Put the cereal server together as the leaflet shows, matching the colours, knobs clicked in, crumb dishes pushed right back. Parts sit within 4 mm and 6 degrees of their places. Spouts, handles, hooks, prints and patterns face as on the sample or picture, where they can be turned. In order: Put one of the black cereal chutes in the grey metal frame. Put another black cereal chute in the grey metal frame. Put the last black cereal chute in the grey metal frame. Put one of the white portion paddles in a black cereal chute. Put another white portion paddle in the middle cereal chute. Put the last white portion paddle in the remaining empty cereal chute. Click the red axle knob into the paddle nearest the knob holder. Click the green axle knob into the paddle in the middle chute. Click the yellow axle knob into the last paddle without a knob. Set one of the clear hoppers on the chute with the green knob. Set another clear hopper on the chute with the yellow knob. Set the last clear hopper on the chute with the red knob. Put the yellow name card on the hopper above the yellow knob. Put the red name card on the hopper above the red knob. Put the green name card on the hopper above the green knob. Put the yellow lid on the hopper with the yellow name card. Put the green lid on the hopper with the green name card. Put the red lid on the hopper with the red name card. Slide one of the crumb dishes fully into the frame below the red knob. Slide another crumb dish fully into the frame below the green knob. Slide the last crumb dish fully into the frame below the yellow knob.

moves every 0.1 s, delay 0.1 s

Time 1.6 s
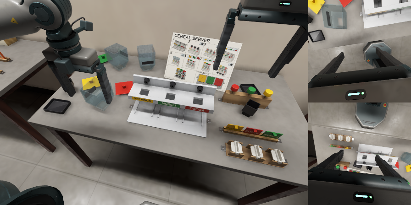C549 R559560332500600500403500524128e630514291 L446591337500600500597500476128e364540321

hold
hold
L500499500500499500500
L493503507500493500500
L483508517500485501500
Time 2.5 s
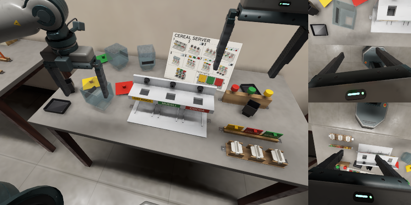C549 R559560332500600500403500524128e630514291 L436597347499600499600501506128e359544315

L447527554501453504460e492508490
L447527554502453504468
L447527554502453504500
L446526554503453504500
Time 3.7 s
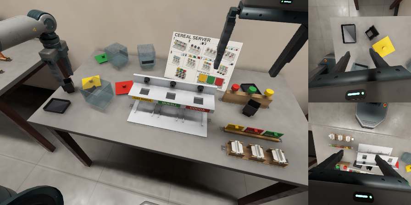C549 R559559331500600500403500524128e630514291 L386623400492600494495505600078e367552324

L464522538504468505500
L476520525503478504500
L488513513
hold
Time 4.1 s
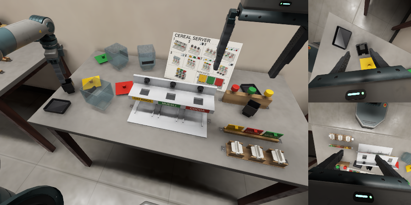C549 R559560331500600500403500524128e630514291 L374631412490599494460502592078e375555331

L499501501502498501500
hold
hold
hold
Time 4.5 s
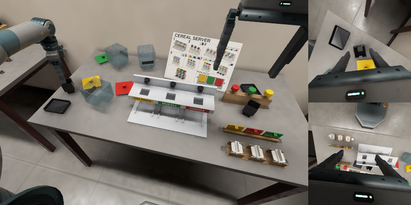C549 R559560331500600500403500524128e630514291 L373632413489599495458500591078e375556331

L502508500
L502517500
L502524500
L502526500
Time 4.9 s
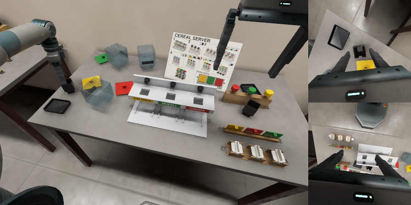C549 R559560331500600500403500524128e630514291 L373636413489599495458500591078e376558332

L501524499
L501520499
L501513499
L501506499
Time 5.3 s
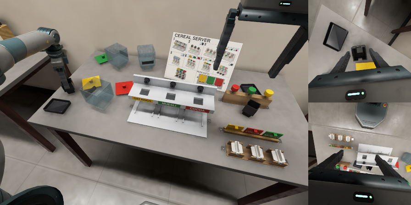C549 R559560331500600500403500524128e630514291 L373644413489599495458500591078e377561332

hold
hold
hold
hold
hold
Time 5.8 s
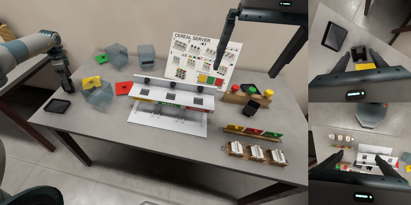C549 R559560331500600500403500524128e630514291 L373645413489599495458500591078e377562332

L501498498
L502497497
hold
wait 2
L501498499500500500460
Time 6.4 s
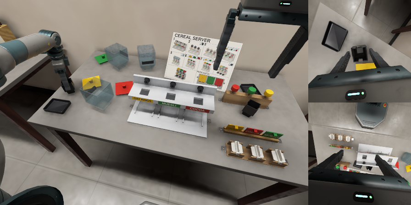C549 R559560331500600500403500524128e630514291 L374645413489599495458500591078e377561332

L501498499500500500460
L501498499500500500460
L501498498500500500490
L501497498500500500490
L503489498500499500490
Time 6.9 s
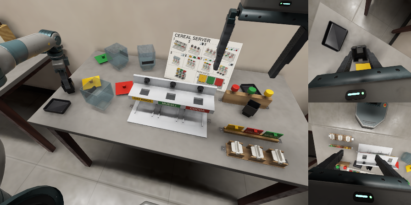C549 R559560331500600500403500524128e630514291 L374645413489599495458500591054e377561332

L506477497
L519463492500495500500
L534451486501491500500
L547444480501488500500
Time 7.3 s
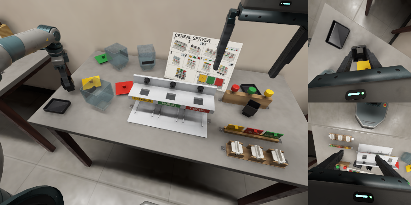C549 R559560331500600500403500524128e630514291 L379636411489599495454499589054e374557330

L554439477500486500500
L556438476500486499500
L558437476499485499500
L559437476499485499500
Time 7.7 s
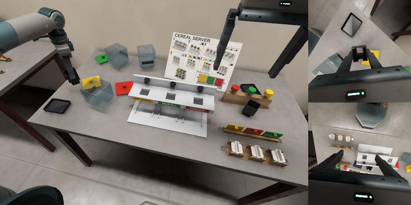C549 R559560331500600500403500524128e630514291 L396617405490599495441499581054e372550328

L560437475499485499500
L563440475500485499500e515475511
L566444475500484499500
L570453474499483500500e524470515
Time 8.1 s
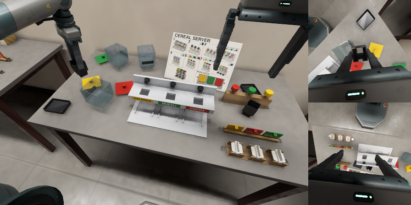C549 R559560331500600500403500524128e630514291 L413600398492599493430499571054e374545330

L575462474499483500500e529472518
L579474474499482500500e533477520
L583486474499482499500
L584500475499482499500
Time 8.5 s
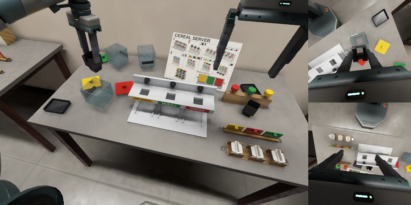C549 R559560331500600500403500524128e630514291 L436589390493599492417499556054e381536335

L583512476499483499500
L581522478499484500500
L580529480500485500500
L576532481500485500500
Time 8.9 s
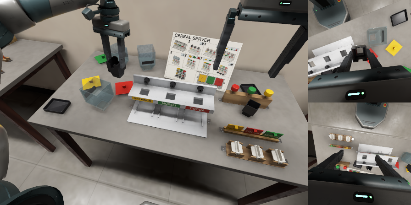C549 R559560331500600500403500524128e630514291 L463592383495599490408500540054e394535342

L572534482500486499500e548513521
L557531485500489499500
L540527490500492499500
L521518494
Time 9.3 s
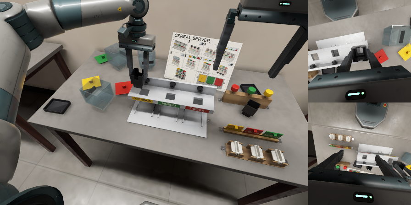C549 R558560331500600500403500524128e629514291 L485605378497599489403499525054e410540350

hold
L503503498
hold
hold
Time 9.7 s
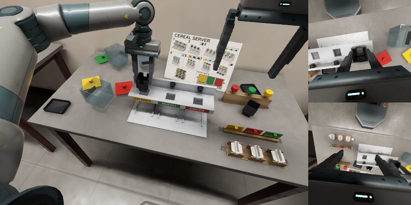C549 R558560331500600500403500524128e630514291 L488607378497599489403500523054e412541350

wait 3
L499499500
hold
hold
L499499499
hold
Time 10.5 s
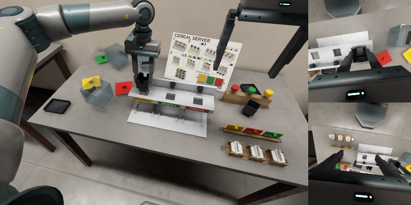C549 R558560331500600500403500524128e630514291 L488608378497599489403500523054e412541350

hold
L500505499
L500511499
L500516499500500501500
L500517499
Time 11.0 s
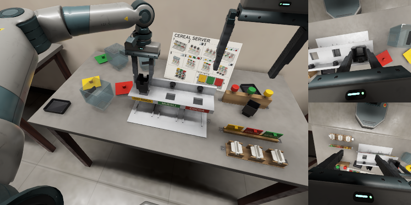C549 R558560331500600500403500524128e630514291 L488611378497599488403500523054e412543351

L500517499
L500516499
L500516499
L499515499
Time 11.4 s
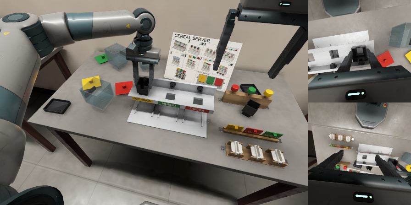C549 R558560331500600500403500524128e630514291 L488616378497599488403499523054e412546351

L499511499
hold
hold
hold
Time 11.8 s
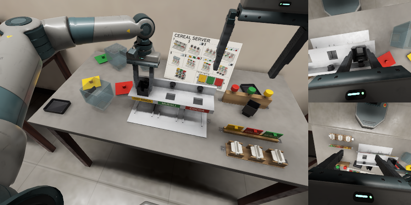C549 R558560331500600500403500524128e630514291 L488619378497599488403500523054e412547351

L500500499500500500513
hold
hold
hold
R504503501500504500500e502500498 L500493498
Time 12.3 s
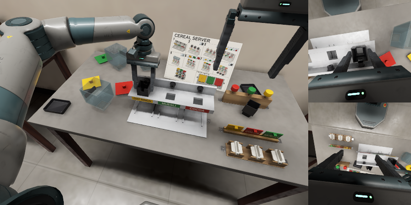C549 R558560331500600500403500524128e630514291 L488619378497599488403500523067e412548351

R510510505500510500500e505497493 L500482498
R521521511500519500500e511501489 L499470499
R531532517500528500500e516509488 L499460499
R539541522501536500500 L488458502501500500500
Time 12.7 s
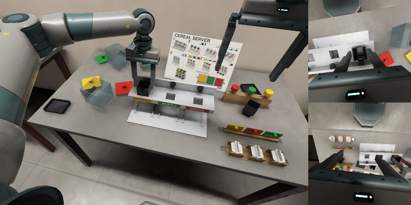C549 R564566335500600499409500541128e633514288 L488612378497599489403500523067e412544351

R544547525501540500500 L470461507502500500500
R547550527501543500460 L449468513503500499500
R547550528500544500460 L434473516503500499500
R546550528500544499468 L426480517504500499500
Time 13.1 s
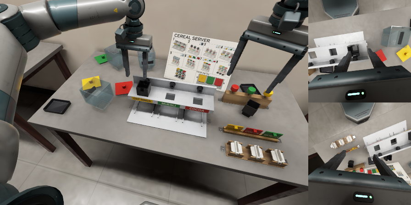C549 R578581343499600500437500577088e639523284 L474601381498600491403500523067e401539346

R547551528500544499500e511525496 L423486518504500499500e450497474
R548552527501544499500 L422493519504500499500e450501472
R548551527501544499500 L422499519504500499500e454504472
R548551527501544499500 L424506518504500500500e458509473
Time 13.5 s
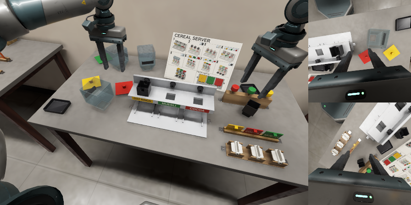C549 R591596352500600499475501597078e642529283 L453598387499600495403500523067e388538340

R548551528501544499500 L428511517504500500500e463510474
R548551528501544500500 L438512515504500500500e471510479
R548551527501544500500 L452510511e479506483
R547550527501542499500 L468505507e488504490
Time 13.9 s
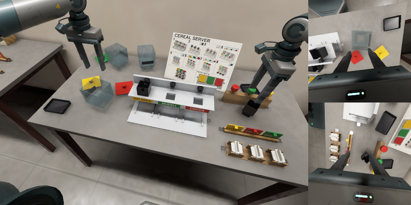C549 R607613361499600499524501597078e643537284 L431601393500600499403500523067e375541331

R544547526501540499500 L483502503
R536542521501534499500
R525534515501524500500
R514524508501514500500
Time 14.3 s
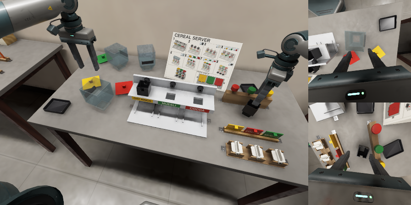C549 R620628369500600499562501578078e642545287 L425602394500600500403500523067e371542328

R507512504
hold
hold
hold
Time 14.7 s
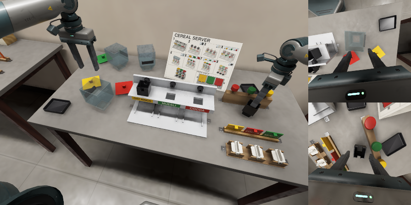C549 R623632371500600500569500573078e641549288 L425602394500600500403500523067e371542328

hold
hold
R499499498
R499498498
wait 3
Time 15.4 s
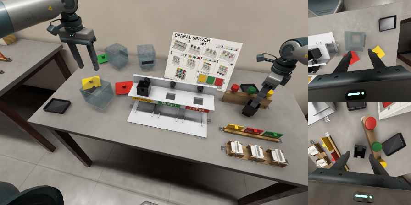C549 R623632370500600500569500573078e641549288 L425602394500600500403500523067e371542328

R500508498
R500518498
R500525498
R500527499
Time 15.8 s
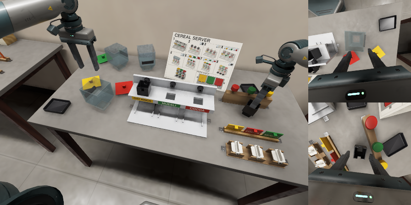C549 R623635370500600500569500573078e641550288 L425602394500600500403500523067e371542328

R500525499
R500521499501499499500
R500514499
R500507499
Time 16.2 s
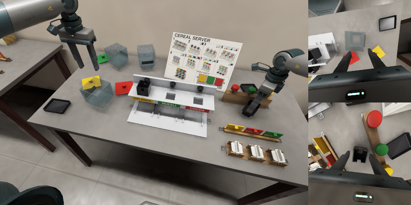C549 R623644370500600500568500573078e640555289 L425602394500600500403500523067e371542328

R500502499500500500500
hold
hold
hold
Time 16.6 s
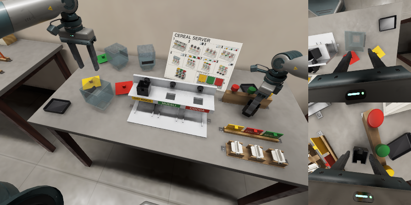C549 R623645370500600500568500573078e640555289 L425602394500600500403500523067e371542328

R500499499500500500460
R500499498500500500460
R500499498500500500460
R500499499500500500490
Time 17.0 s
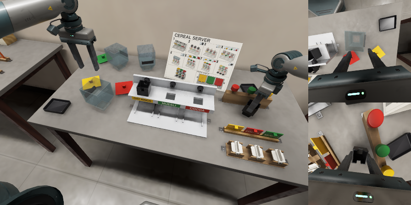C549 R623645370500600500568500573054e640555289 L425602394500600500403500523067e371542328

R499494499500501500490
R498484498500501500490
R490471495500505500500
R477460490500511500500
R464452485500517500500e502473497
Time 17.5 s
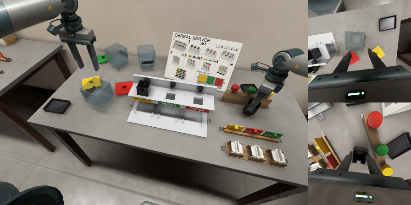C549 R622641370500600500569500572053e640553288 L425602394500600500403500523067e371542327

R455448481500521500500e500469499
R450445480500524500500e497467501
R448445480500525501500e495468502
R444447481500526501500
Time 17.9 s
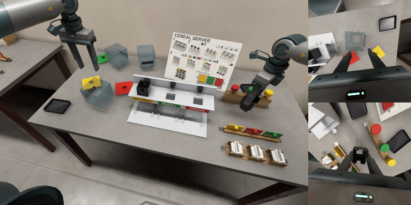C549 R607624364501600501585499553053e641541287 L425602394500600500403500523067e371542328

R440451483499527501500
R435457487499528501500
R430464492499529500500
R427474497500530500500
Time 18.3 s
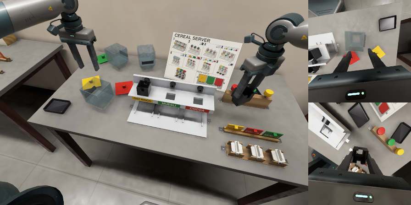C549 R590610360500600500596500529053e638534290 L425602394500600500403500523067e371542328

R425483501500529500500e457481535
R426492505500528501500
R430499508500525501500
R442506508500521501500
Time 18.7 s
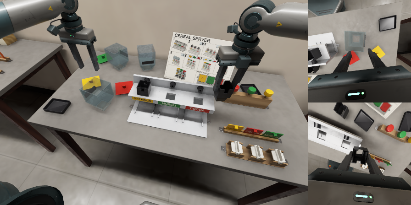C549 R566603360501600500600499497053e626527300 L425602394500600500403500523067e372542328

R459512506500515501500
R476512504
hold
R497503500
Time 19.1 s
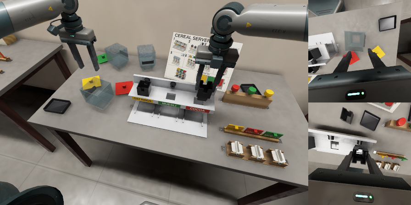C549 R550607363500600499597500477053e615528308 L425602394500600500403500523067e372542327

hold
hold
hold
R500505499501500499500
R500511500
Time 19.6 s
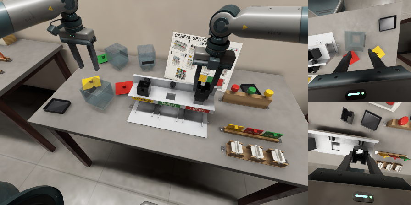C549 R550607363500600500597500477053e614529308 L425602394500600500403500523067e372542328

R500516499
R500518499
R501518499
R501518499
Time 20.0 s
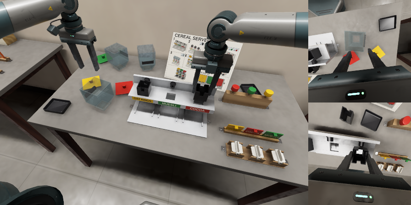C549 R550613363500600500597500477053e614532309 L425602394500600500403500523067e372542328

R501517499
R501516499
R500511498
hold
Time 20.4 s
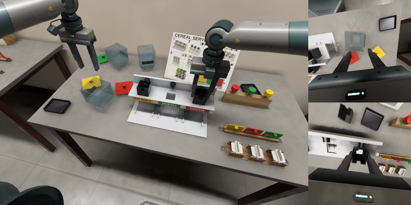C549 R550618363500600500597500477053e614534309 L425602394500600500403500523067e372542328

R500501499
hold
hold
R501499499
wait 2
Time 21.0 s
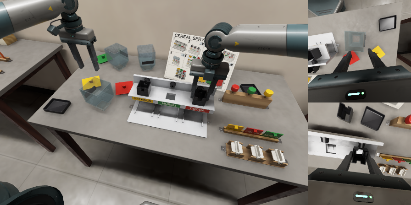C549 R550619363500600500597500477053e614535310 L425602394500600500403500523067e372542328

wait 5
R501499499500500500513
hold
hold
hold
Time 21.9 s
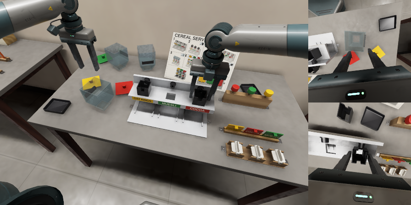C549 R550619363500600500597500477066e614535310 L425602394500600500403500523067e372542328

R500497498
R500487498
R500475499
R500463502501501500500
R500460510501502500500
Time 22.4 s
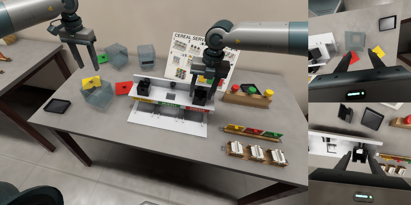C549 R550615363500600500597500477066e614532309 L425602394500600500403500523067e372542327

R499466533502505499500
R497479555503508499500
R492497571505510498500
R485514576506511498512
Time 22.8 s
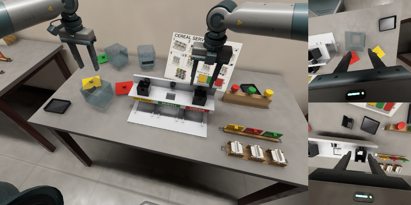C549 R549605375501600502596500471066e605529314 L425602394500600500403500523067e372542328

R478530572506511498500
R474543565506511498500
R475553553506510498500
R479558542506508498500
